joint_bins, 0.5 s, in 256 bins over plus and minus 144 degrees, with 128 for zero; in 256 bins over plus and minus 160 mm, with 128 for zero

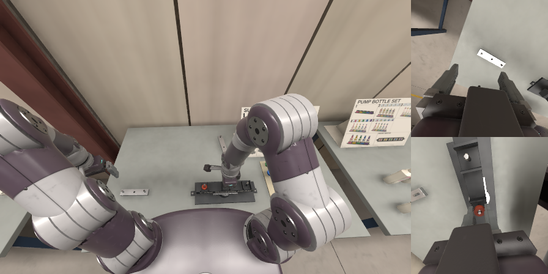R joints -20 4 36 128 0 12 111, 276 -110 114, -1 0 -100, -100 1 1, 24. L joints 44 17 8 121 0 35 -27, 297 413 189, 0 -1 -100, 29 -96 1, 94. Torso joints 765. Base. Camera 17 -3 785, 63 -3 -78, -5 -100 0

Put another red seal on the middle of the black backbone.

128 130 129 127 128 126 128 38 128 128 128 128 128 128 128 255 128 128 128 128
